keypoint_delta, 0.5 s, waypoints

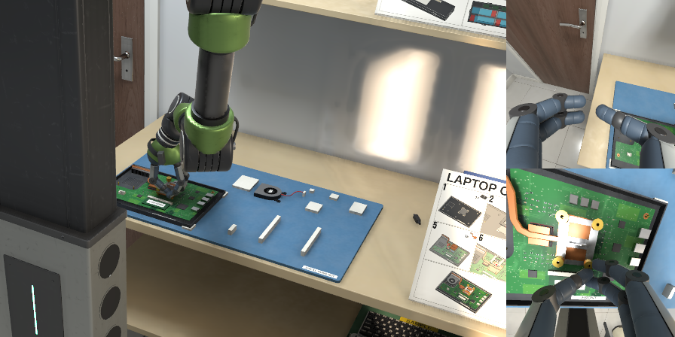R -144 960 1633, 16 99 -3, 98 -16 -13, 0, tips 0 -5 142, 12 10 146, -12 -3 142. L -410 702 1785, 16 68 71, 97 2 -24, 12, tips 0 15 129, 12 -14 130, -12 -14 131. Base. Camera 1854, 3 47 88, 100 -7 0

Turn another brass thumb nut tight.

R500498501501499503501499504t500495500i500503501m500505501 L501500499t500499500i500500500m500501500 B500500500
